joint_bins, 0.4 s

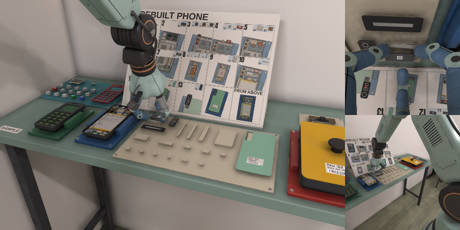R joints 1 26 99 3 27 -70, 563 -5 26, 31 2 -95, 38 91 14, 38, tips 0 -28 146, 23 14 146, -22 13 146. Torso joints 211. Camera -39 -345 397, 79 38 -48, 42 -91 -2

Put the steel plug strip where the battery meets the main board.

122 119 128 122 137 137 62 128 128 128 128 128 128 128 128 128 128
